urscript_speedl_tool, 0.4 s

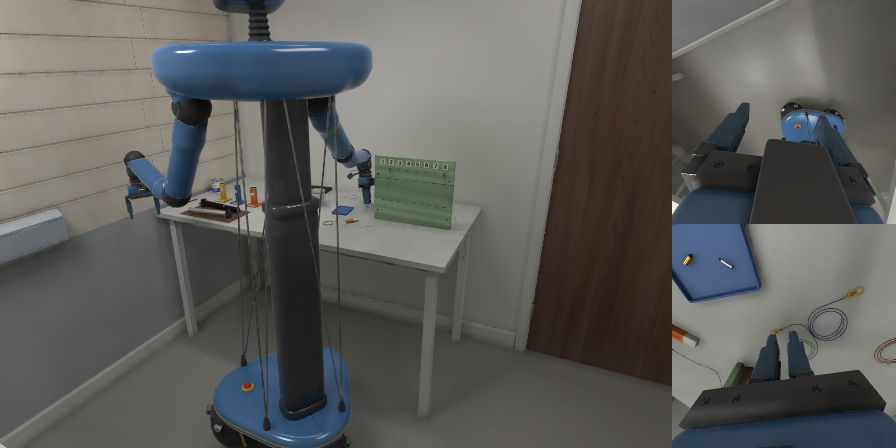R 143 674 2081, 8 98 -21, 38 16 91, 16. L -804 582 1696, 0 100 0, 85 0 52, 94. Base. Camera 716, -1 36 93, 100 2 0

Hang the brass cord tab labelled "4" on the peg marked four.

speedl(in_tool([-0.001, 0.009, -0.009, -0.24, -0.02, -1.58]), a=5) # right
rq_move(212) # right
speedl(in_tool([0.000, 0.000, 0.000, 0.00, 0.00, 0.00]), a=5) # left
rq_move(0) # left
set_base([0.000, 0.000, 0.000])
